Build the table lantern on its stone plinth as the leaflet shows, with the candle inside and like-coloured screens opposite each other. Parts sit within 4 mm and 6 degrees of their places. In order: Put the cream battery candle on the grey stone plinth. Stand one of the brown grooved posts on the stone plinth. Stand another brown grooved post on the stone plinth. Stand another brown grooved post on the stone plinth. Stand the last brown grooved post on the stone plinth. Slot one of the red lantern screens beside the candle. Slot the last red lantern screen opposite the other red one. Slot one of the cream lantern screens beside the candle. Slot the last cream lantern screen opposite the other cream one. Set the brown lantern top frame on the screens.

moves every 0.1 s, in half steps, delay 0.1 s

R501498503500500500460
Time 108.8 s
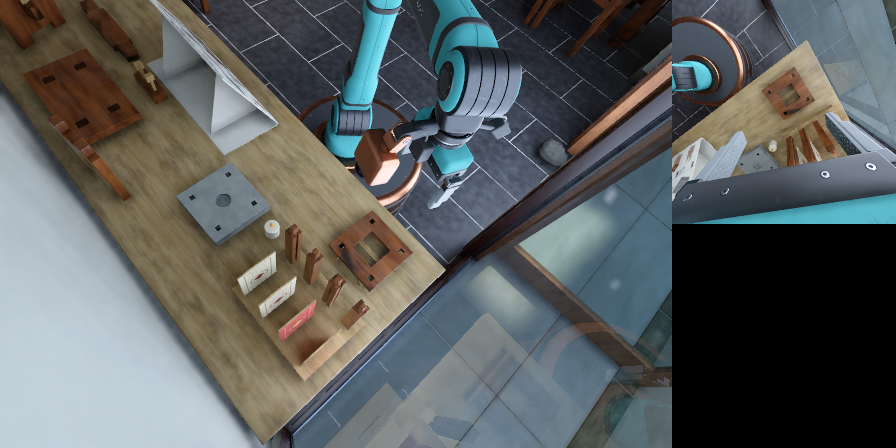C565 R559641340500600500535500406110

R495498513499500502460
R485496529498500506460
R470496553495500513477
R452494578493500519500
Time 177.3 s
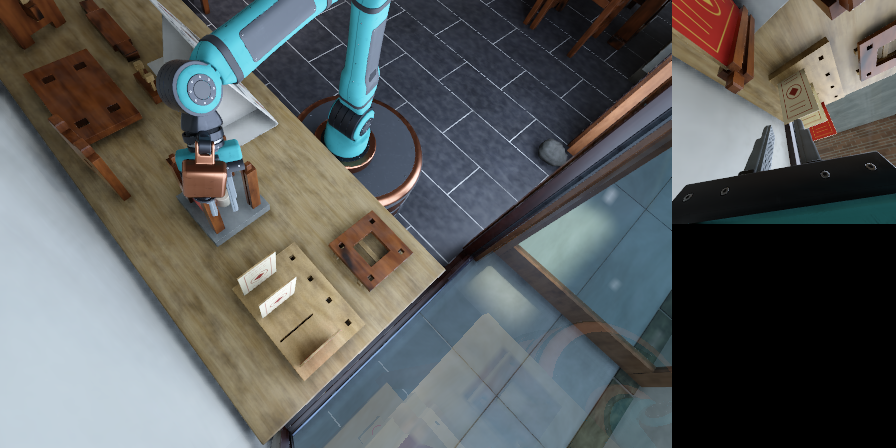C565 R470669329518580443596500529028

R580504422498550502500
R581504423500550502500
R581506423500550502500
R581506423498552502500
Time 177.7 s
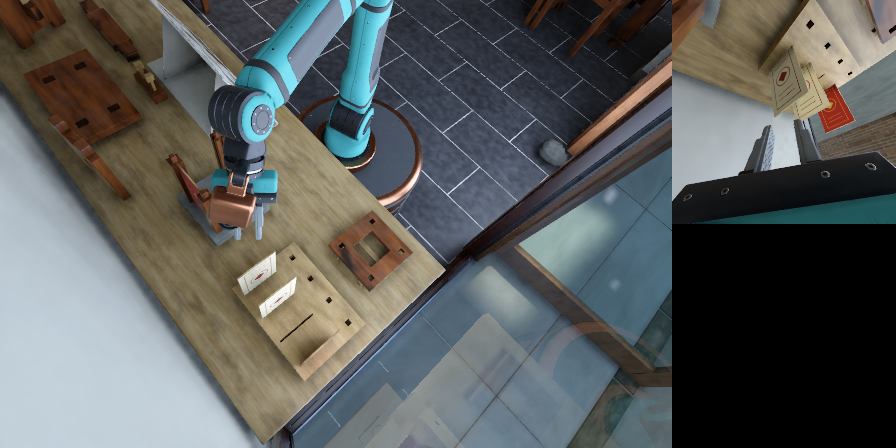C565 R482670316501580441600501502028

R580508423498550500500
R580508425498550500500
R580510424500550500500
R579512423500550500500
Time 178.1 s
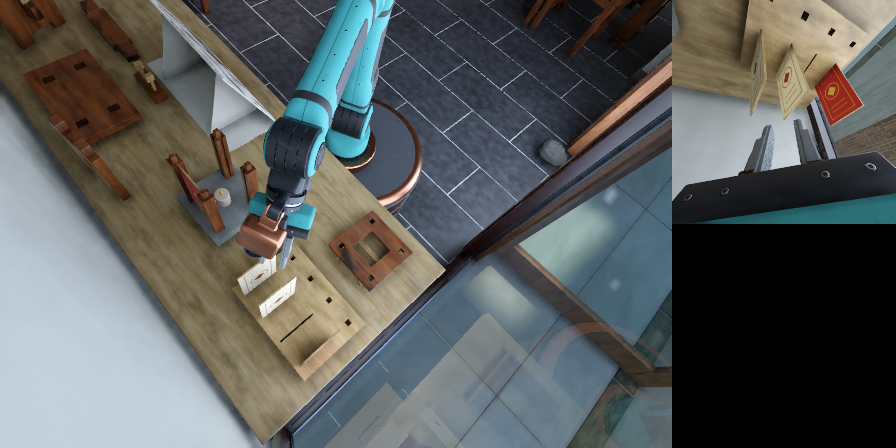C565 R494672304484581443597501475028

R579512424498552501500
R578514426498552501500
R579514427500550500500
R580518423500550500500
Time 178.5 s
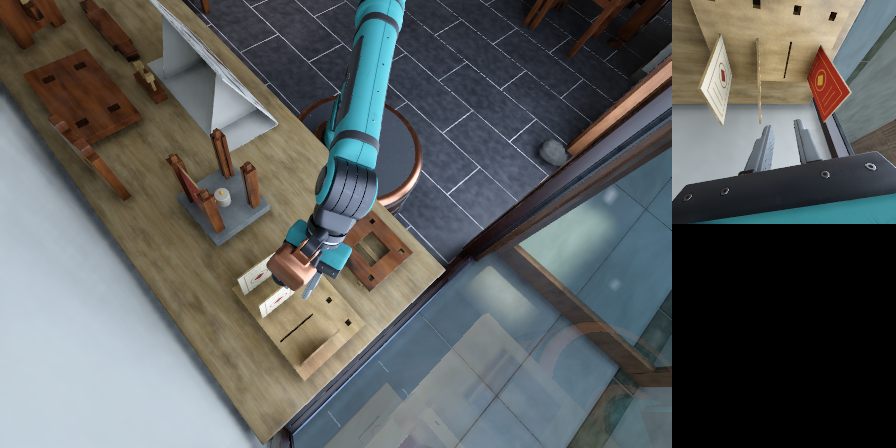C565 R507674291469581450586501449028

R578520423501548501500
R575524425501540501500
R566524430500530500500
R546524444
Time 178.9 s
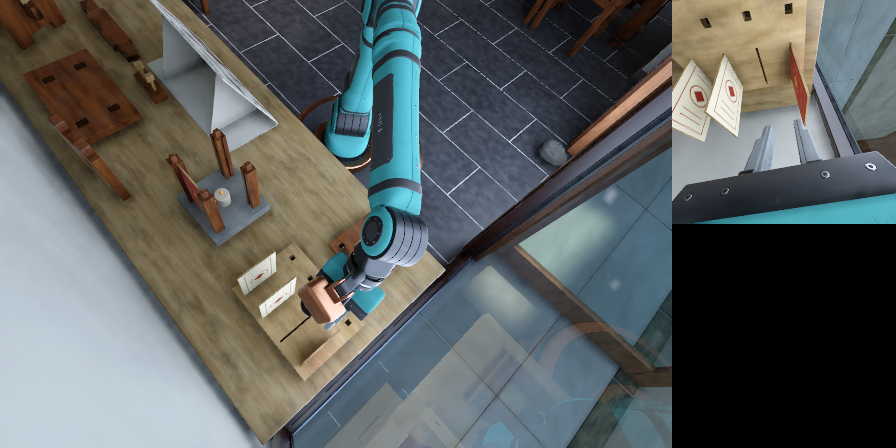C565 R517678281458581459573502431028

R525522461
hold
R503506492
hold
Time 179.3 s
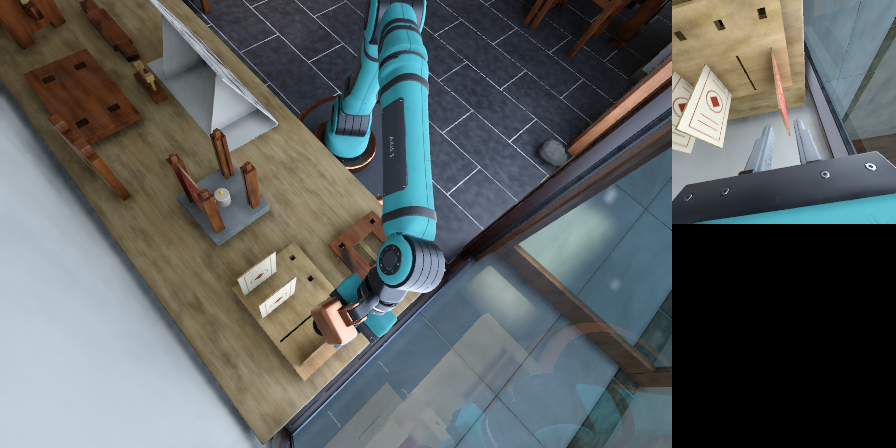C565 R523682273456581462567502426028

hold
hold
hold
R493510496
R485524490
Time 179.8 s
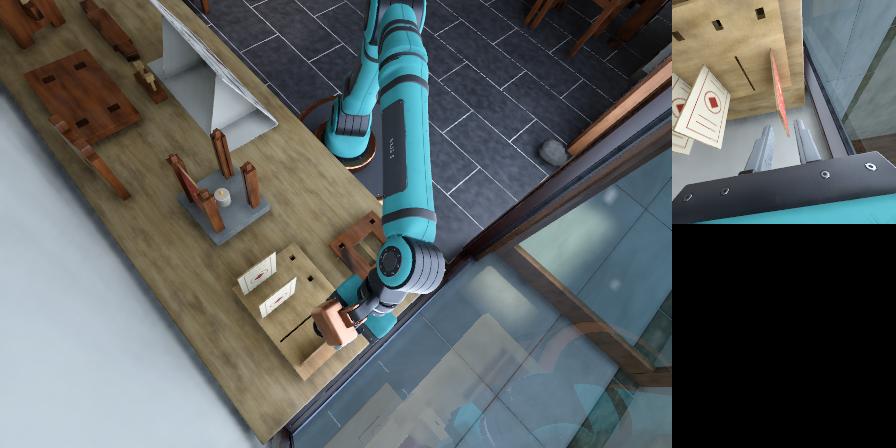C565 R523682272456581462567502426028

R476540482
R473548480
R474542481
R480532487
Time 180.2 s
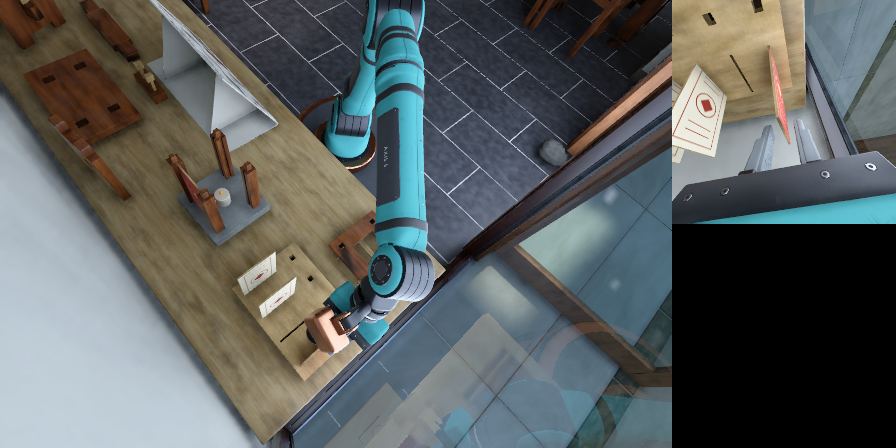C565 R520687270456581462567502426028

hold
hold
hold
R501498503500502500472
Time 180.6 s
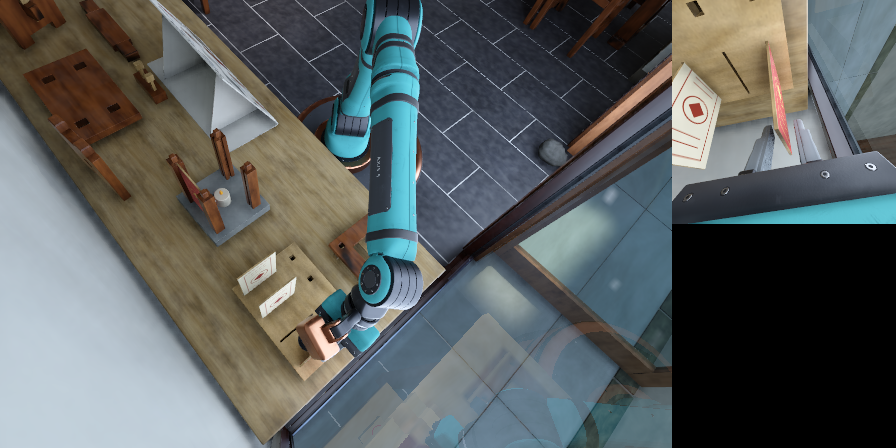C565 R517692268456581462567502426028

hold
hold
hold
hold
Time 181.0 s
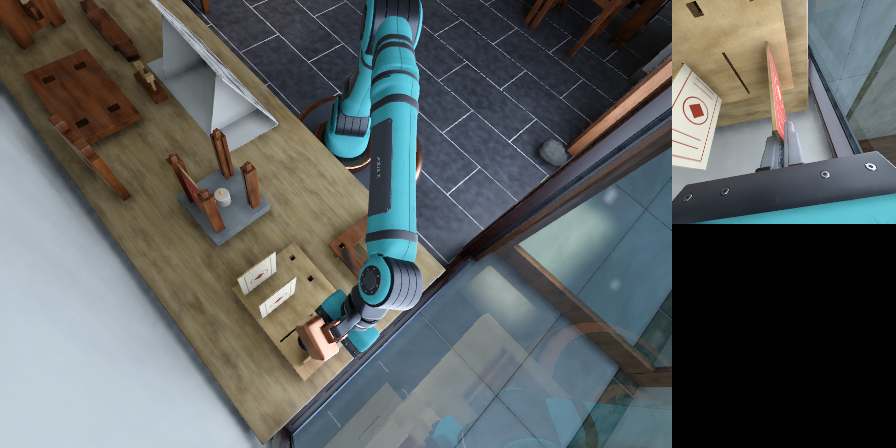C565 R517692268456581462567502426003

hold
R502480501
R502462501
R502440501
R500422504499498502500
R496400514499490502500
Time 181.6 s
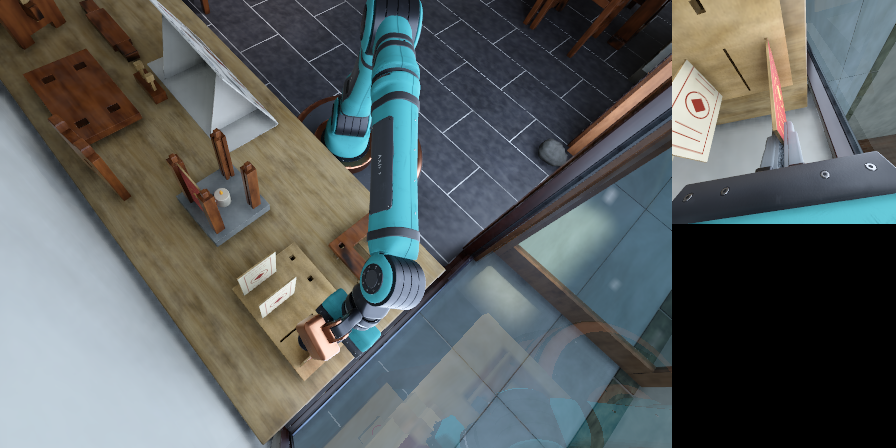C565 R517689268456581462567502426003

R490382527499482502500
R480378544498470499500
R473380559498462499500
R467390573498454499500
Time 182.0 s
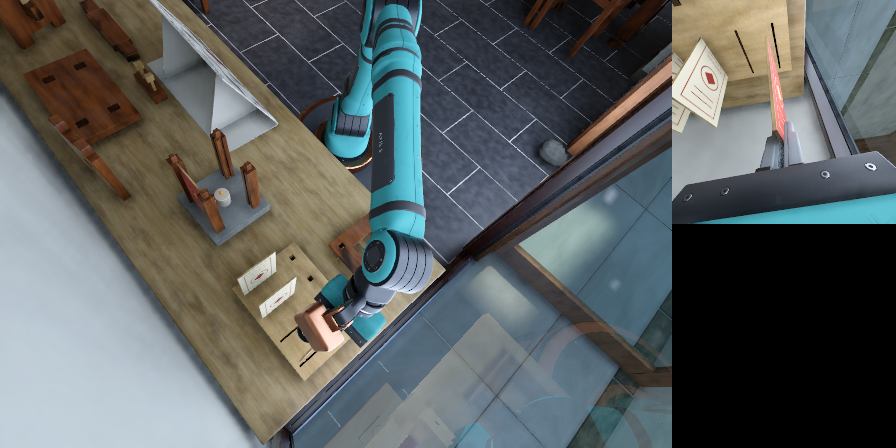C565 R516672271458581459572502431003

R464398582498450499500
R459408591500450500500
R456416595500450500500
R454424601500450500500
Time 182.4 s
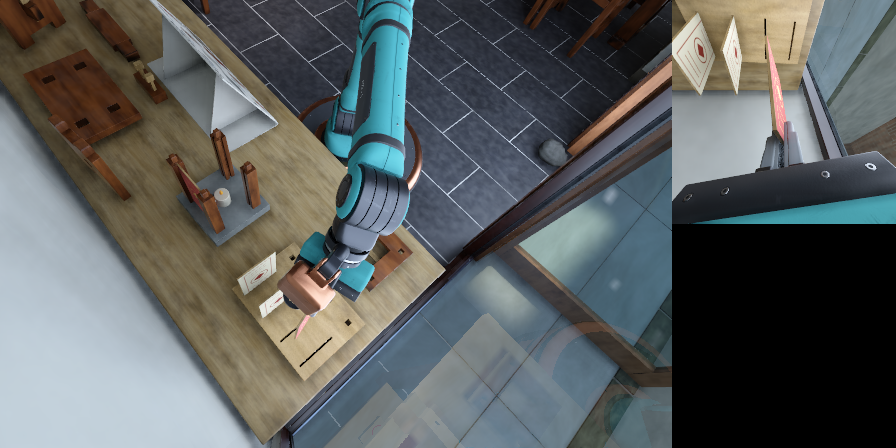C565 R510656282471581449588501452003

R452430604499450498500
R452436609499450498500
R450440611499450498500
R449446614500448500500
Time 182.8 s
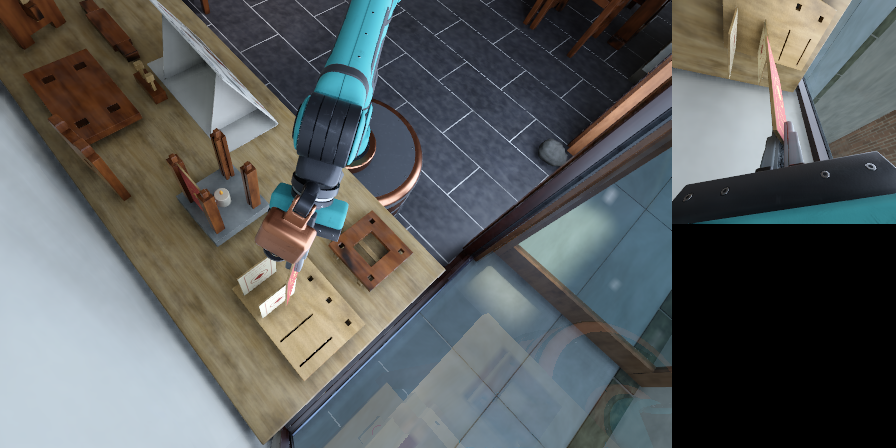C565 R502645298486581443597501477003

R449450614500448500500
R447456617500448500500
R446460617500450500500
R446464620500450500500
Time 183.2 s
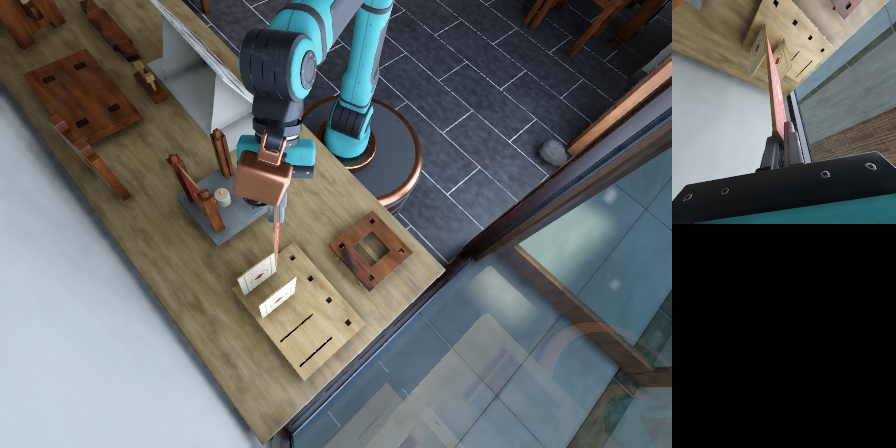C565 R494637315503581442600500505003

R447470622500450500500
R444476622500448500500
R444480625500448500500
R442486626502448498500
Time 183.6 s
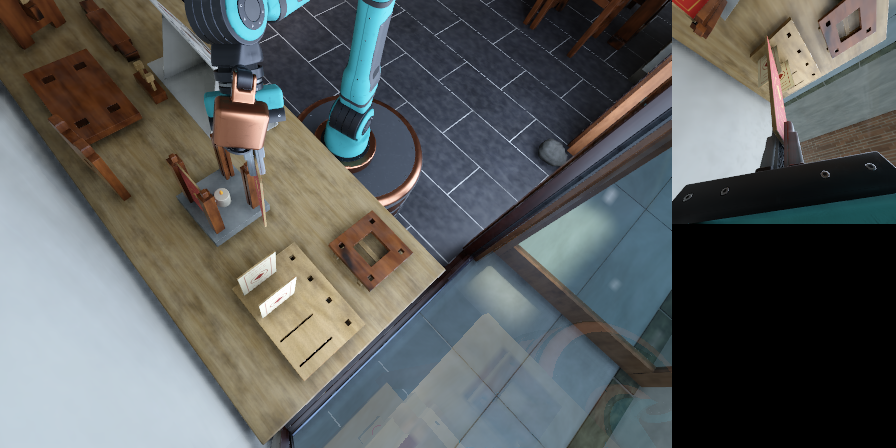C565 R485633334518581444595501532003

R443492626502450499500
R443498627503452499500
R442506625502458501500
R446514614502468501500
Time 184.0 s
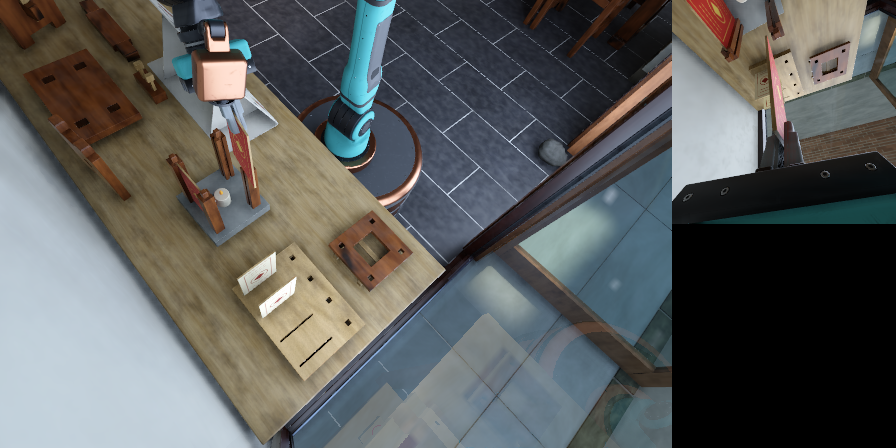C565 R476631353533581451583500556003

R456522594503478499500
R471528564503488499500
R485530535
R493522517
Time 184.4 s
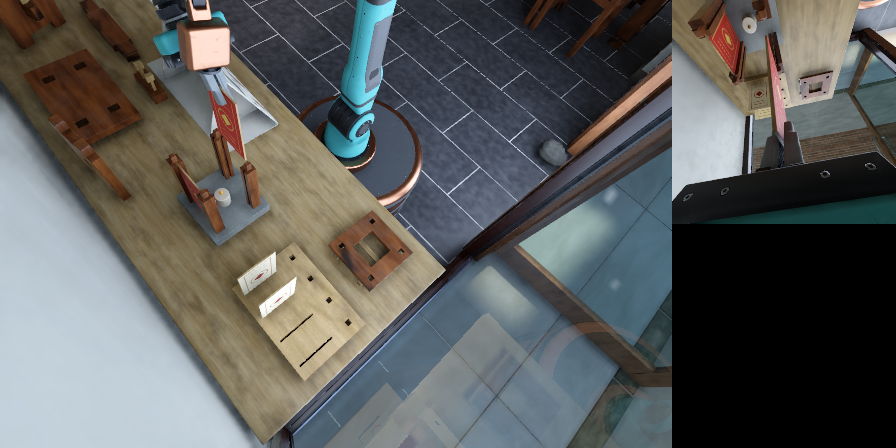C565 R468634369540581456574500568003

R498512506
hold
hold
hold
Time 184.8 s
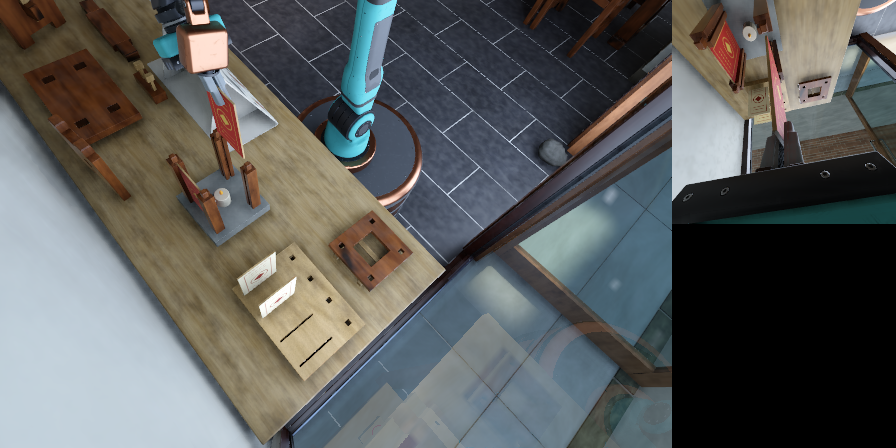C565 R467637371540581457573500568003

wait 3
R503500502
R503502502499502502500
R503506502
R503508502
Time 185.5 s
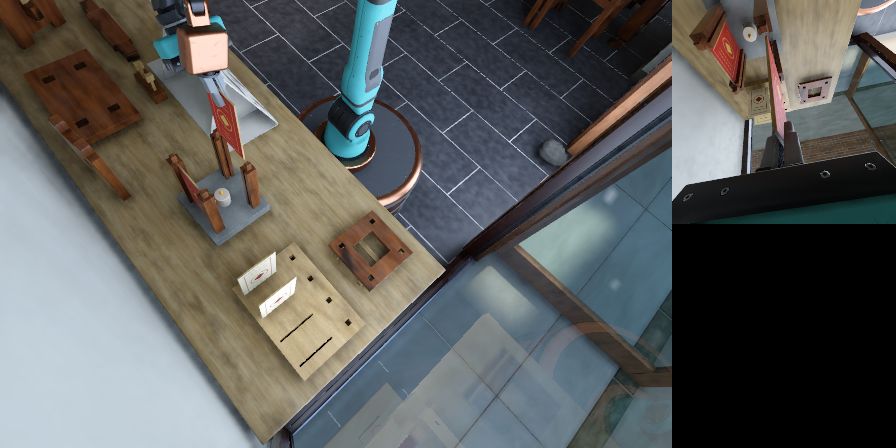C565 R467638370540581457573500568003

R503510502
R503510502
R502512504
R501512503
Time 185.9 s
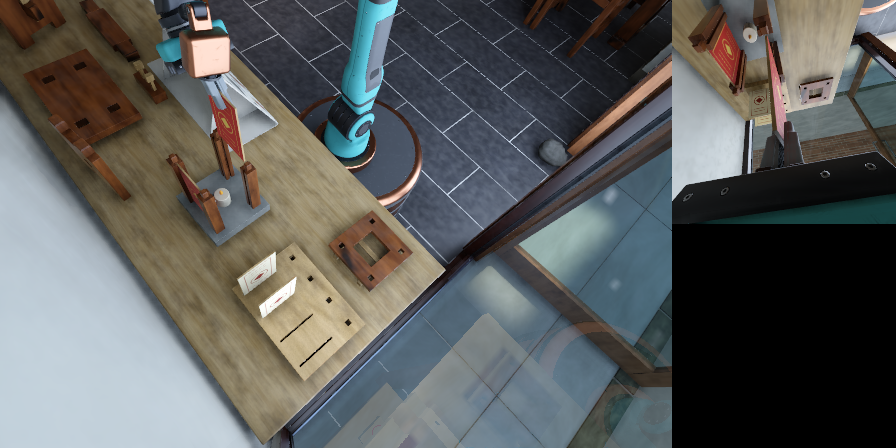C565 R468640370539581457574500568003

R501512503
R502512501
R502512501
R502512501
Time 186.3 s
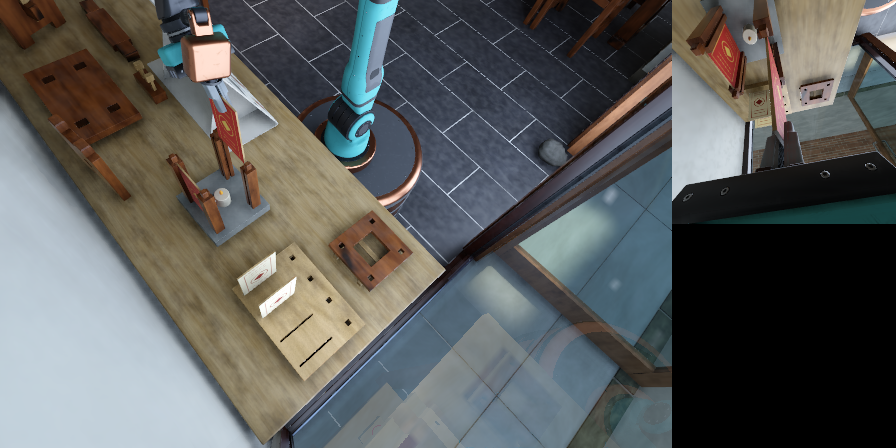C565 R468642371539581457574500568003

R501512503
R501510503
R502506504
hold
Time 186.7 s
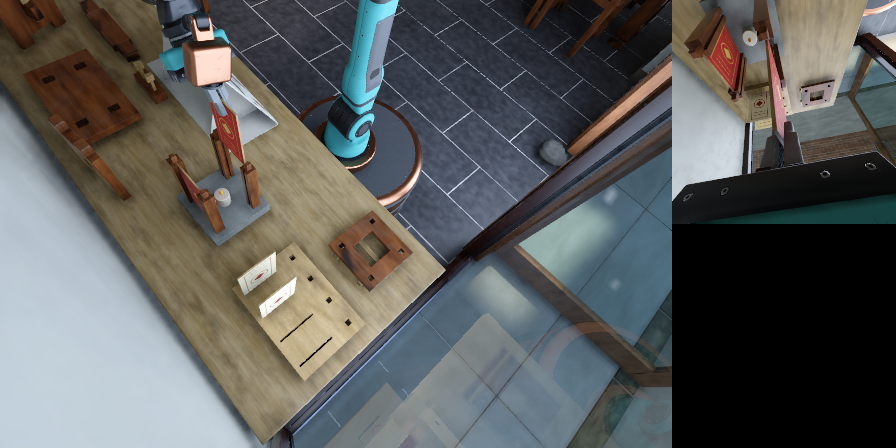C565 R468644371539581457574500568003

R503500502
hold
R502498501
hold
R501500503
R501512503
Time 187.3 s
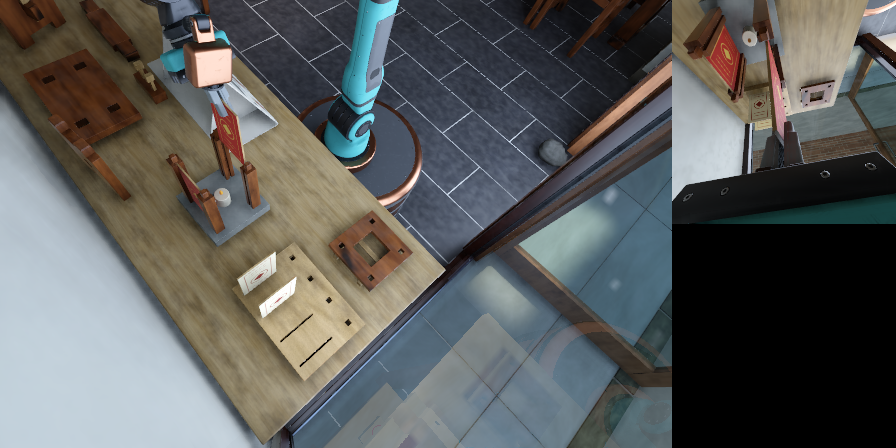C565 R468645371539581457574500568003

R501528503
R502552501
R502572501
R502588501
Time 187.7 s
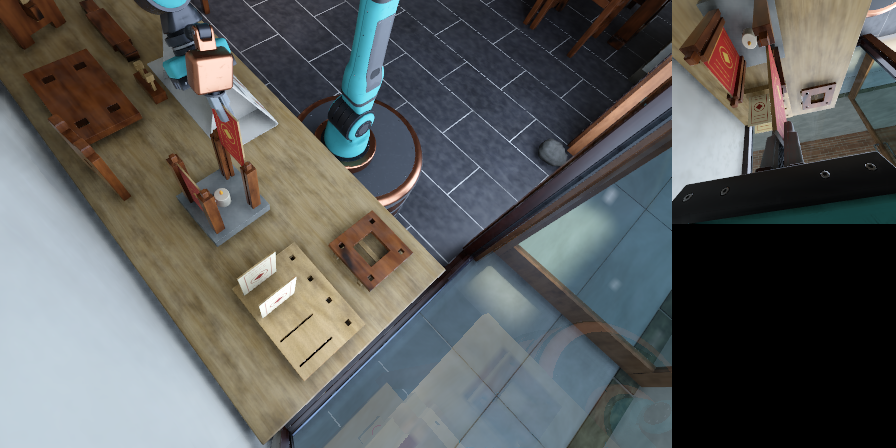C565 R468648371539581457574500568003

R501596503
R501600503
R501600503
R501596503
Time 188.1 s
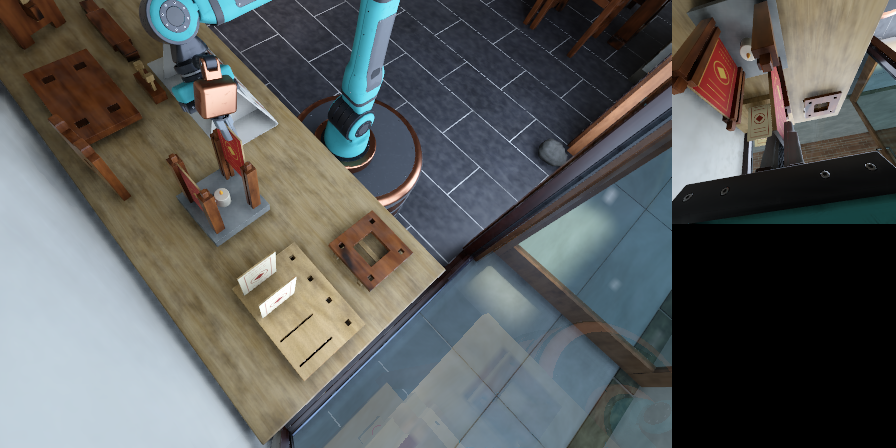C565 R467665370540581457574500568003

R502588501500498500500
R502576501
R502564501
R502550504
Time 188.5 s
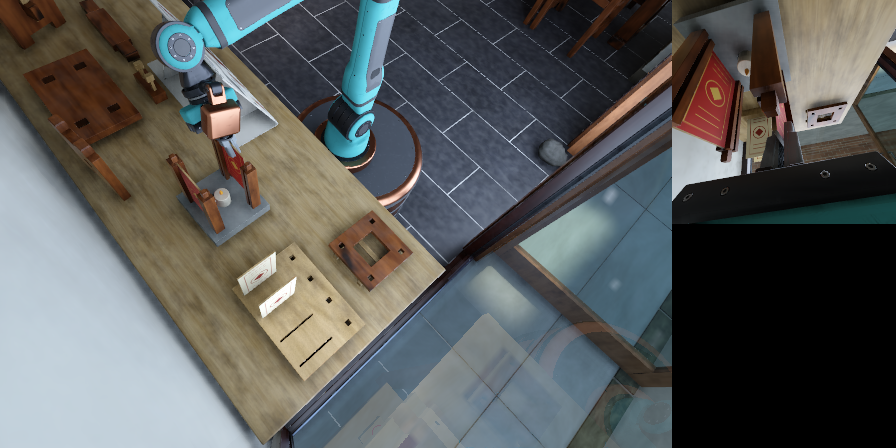C565 R467679370540581457573500568003

R502536504
R501522503
hold
hold
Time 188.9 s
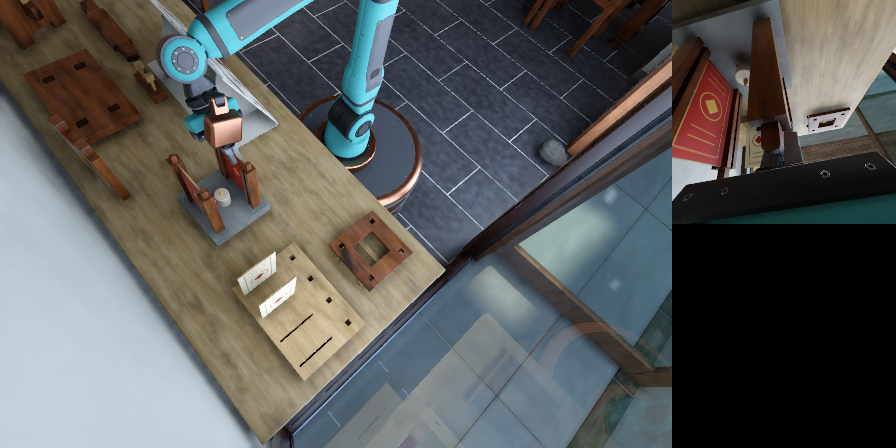C565 R467685370540581457573500568003

hold
R502498501500500500525
hold
hold
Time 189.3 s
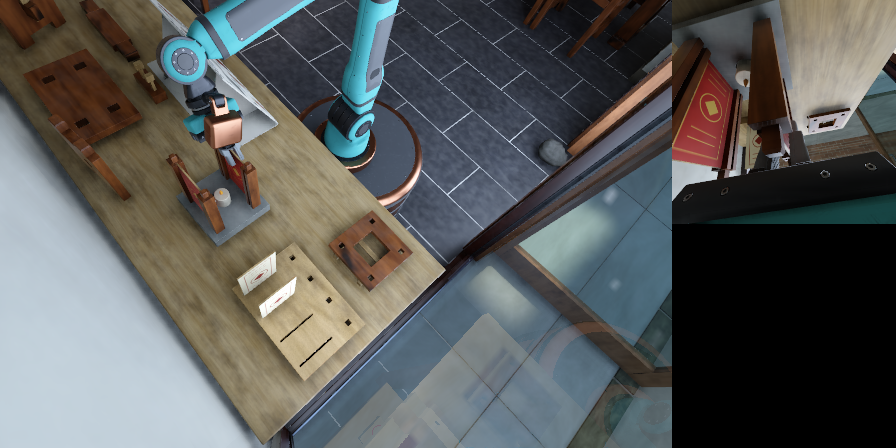C565 R467685370540581457573500568024

hold
hold
hold
R498480506
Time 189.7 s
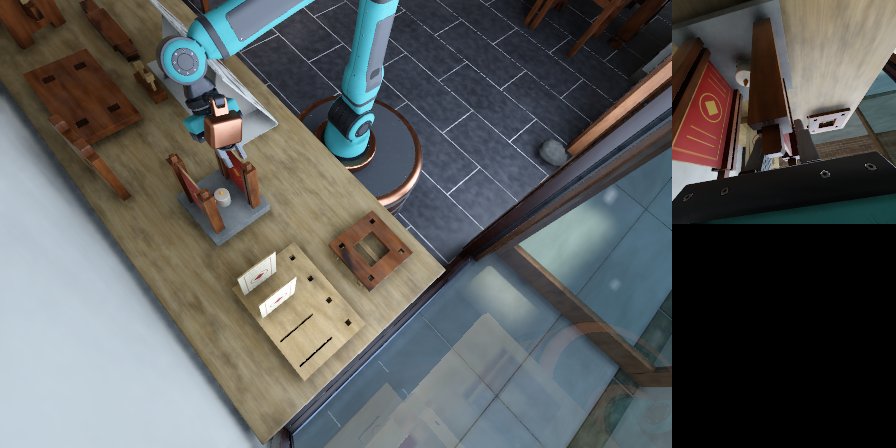C565 R467685370540581457573500568028

R496460509
R492438512
R494426508500502500500
R502428489500510500500
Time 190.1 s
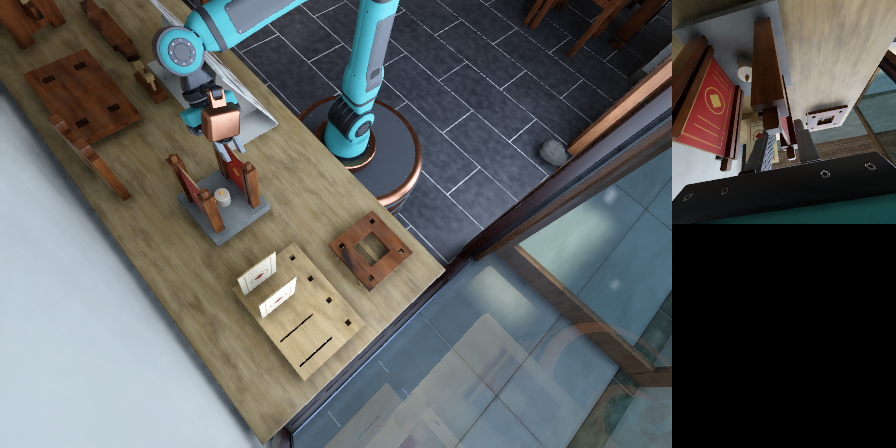C565 R467680371540581457573500568028

R514436468500518500500
R523450451500530500500
R527462441500540500500
R528474438497546501500
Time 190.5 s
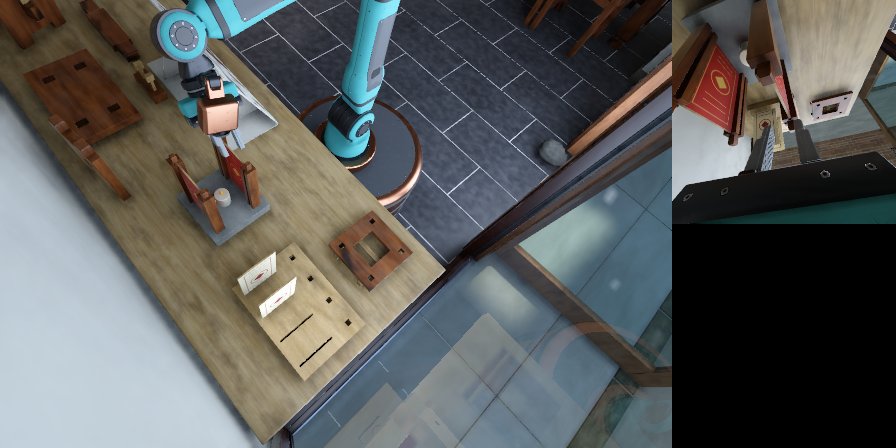C565 R468670366535581454580500560028

R529480436497550501500
R529486436497552501500
R528490436497552501500
R528494435498552501500
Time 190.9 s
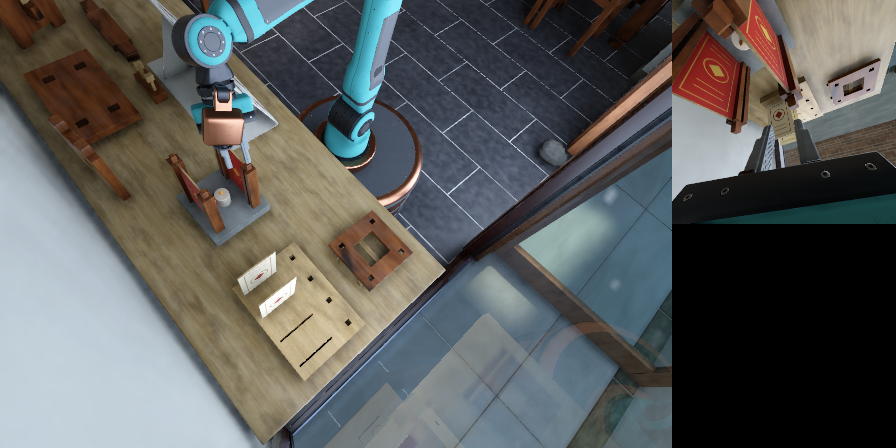C565 R473668356522581446593500537028

R527496436500552502500
R528498437500552502500
R527502437498552502500
R527504439498552502500
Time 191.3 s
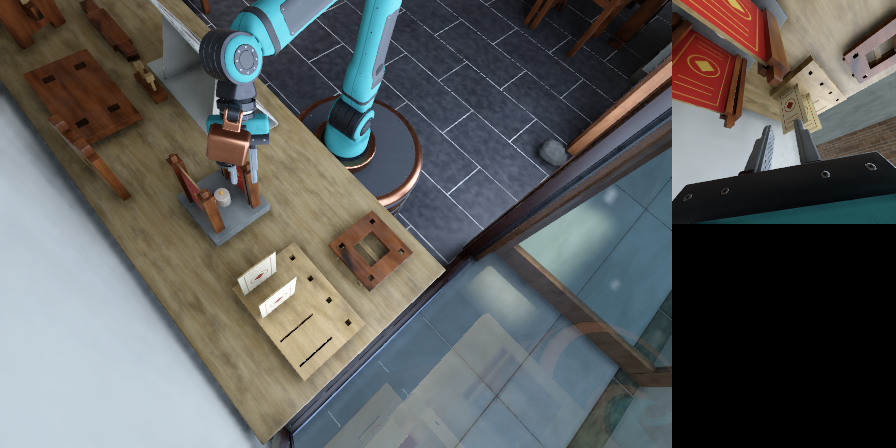C565 R476668346505582443600501510028

R527506439498550502500
R527508441498550500500
R525510441498550500500
R526512442498552501500
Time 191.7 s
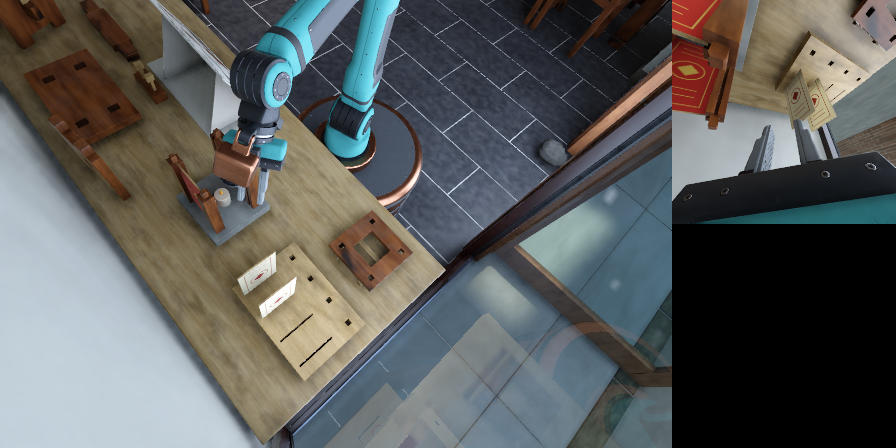C565 R480669336489582443598501482028

R524514441499552503500
R526516442499552503500
R523518443499550503500
R523520444498550501500
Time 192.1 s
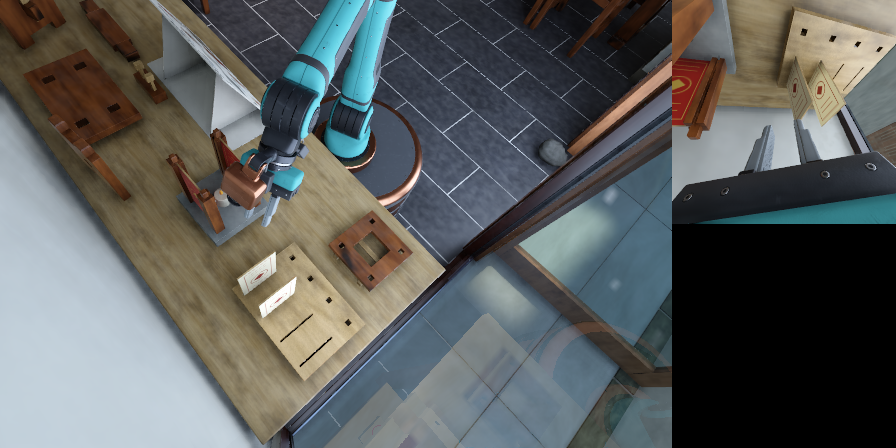C565 R484672326473581449589502455028

R522524446498550501500
R522532443498548501500
R520536443499542501500
R512536452499530502500
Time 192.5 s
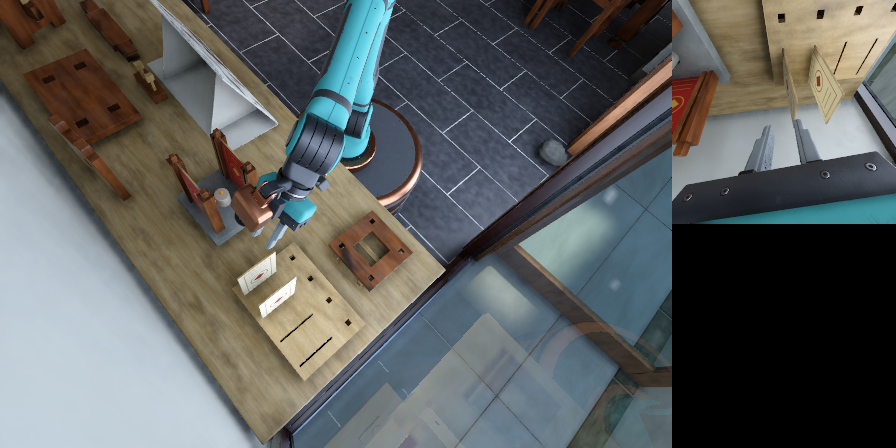C565 R487677317460581458575502433028

R503532467500518500500
R500520483
hold
hold
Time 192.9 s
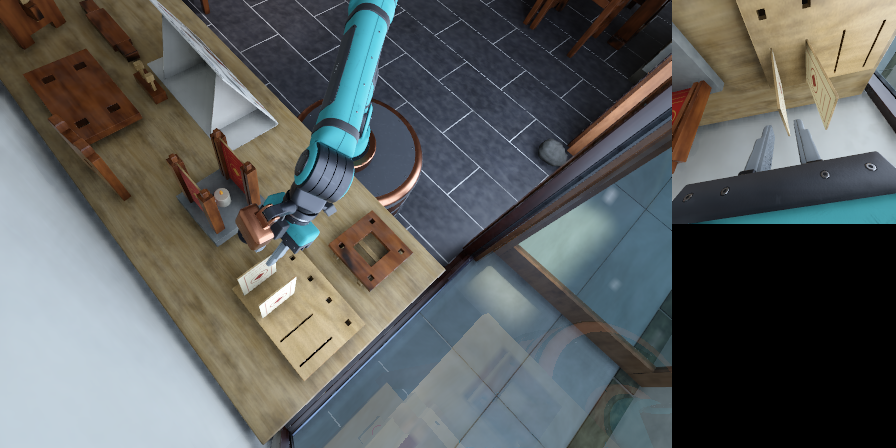C565 R488682312456581462567502426028

hold
hold
R492510495
R484526487
R474542481
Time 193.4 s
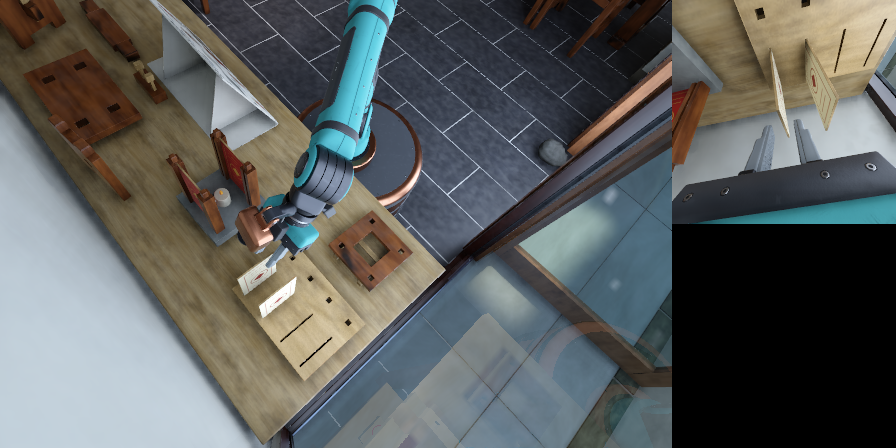C565 R487683311456581462567502426028

R471548479
R474542481
R483532486
R490518493
